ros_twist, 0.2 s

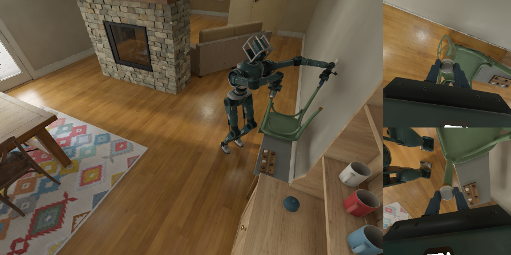R 342 5 1078, 1 -1 -100, 90 44 0, 32. L 465 592 1078, 0 0 -100, 62 -78 0, 32. Base. Camera 1199 -1406 2033, -63 37 -69, 51 86 0

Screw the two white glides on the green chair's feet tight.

right_twist: {linear: {x: -0.001, y: 0.001, z: 0.000}, angular: {x: 0.04, y: 0.01, z: -2.19}}
right_gripper: {position: 0.020}
left_twist: {linear: {x: -0.001, y: 0.000, z: -0.002}, angular: {x: 0.00, y: 0.00, z: -2.21}}
left_gripper: {position: 0.021}
cmd_vel: {linear: {x: 0.000, y: 0.000}, angular: {z: 0.00}}
